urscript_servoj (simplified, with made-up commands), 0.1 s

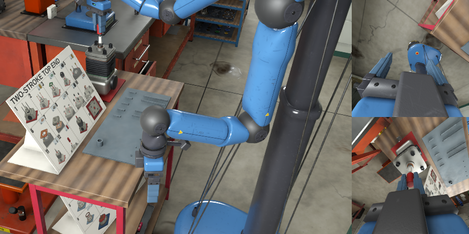R joints 18 43 69 0 -112 108, 636 -394 1090, 0 0 -100, -81 59 0, 19. L joints 26 -7 120 0 -113 -16, 347 347 967, 0 0 -100, 17 -99 0, 94. Torso joints 802. Base. Camera 309 1145 1775, -1 -81 -58, -100 -4 8
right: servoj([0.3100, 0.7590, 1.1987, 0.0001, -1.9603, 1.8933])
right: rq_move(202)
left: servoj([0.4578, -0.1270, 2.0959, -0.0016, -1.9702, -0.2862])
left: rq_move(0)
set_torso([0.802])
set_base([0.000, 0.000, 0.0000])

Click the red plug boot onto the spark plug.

right: servoj([0.3121, 0.7545, 1.1961, 0.0003, -1.9528, 1.8912])
right: rq_move(255)
set_base([0.000, 0.000, 0.0002])
